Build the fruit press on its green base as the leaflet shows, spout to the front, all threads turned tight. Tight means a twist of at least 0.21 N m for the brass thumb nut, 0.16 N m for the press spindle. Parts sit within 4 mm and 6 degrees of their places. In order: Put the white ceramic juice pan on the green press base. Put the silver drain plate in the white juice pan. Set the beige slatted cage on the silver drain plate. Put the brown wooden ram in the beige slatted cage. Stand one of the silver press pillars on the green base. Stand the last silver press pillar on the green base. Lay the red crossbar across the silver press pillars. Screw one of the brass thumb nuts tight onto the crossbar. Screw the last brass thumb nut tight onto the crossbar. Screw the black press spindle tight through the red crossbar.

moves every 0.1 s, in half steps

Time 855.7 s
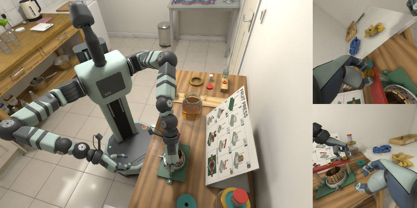C548 R448687341572557540548501412030t512518604i520561606m505561605r492534555e335637358 L495690336501600501497499600020t511477604i520443606m506445604r492464547e500618428

L497498501500502500500
hold
Lt499476491i499514496m500509497
L496496501t499491498i500505499m500503499
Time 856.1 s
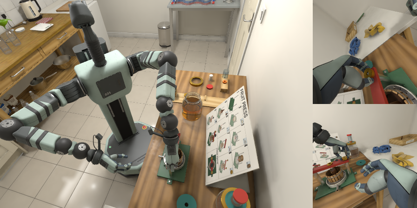C548 R448687341572557540548502412030t512518604i520561606m505561605r492534555e335637358 L495690336501600501498499600021t511478604i520443606m506445605r492464547e500618428

L494494500t500501500i499500500m500499500
Li499499500
Li500499500m500499500
L495496502t500499500i500498500m500499500
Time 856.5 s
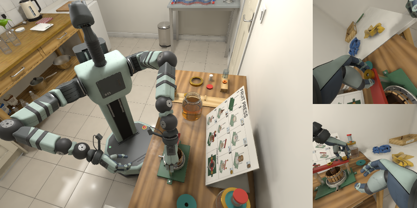C548 R448687341572557540548502412030t512518604i520561606m505561605r492534555e335637358 L495689336501600502498499600026t511481605i520442606m506443605r492464547e500617427

L497498503500494500500t500501500i500497500m500498500
L501498503500468500500t501505500i500494500m500493500r500501502
L501498503498440499500t502509499i500492500m500489500r500502505
L499498502498426499500t502507499m500492500r500502506
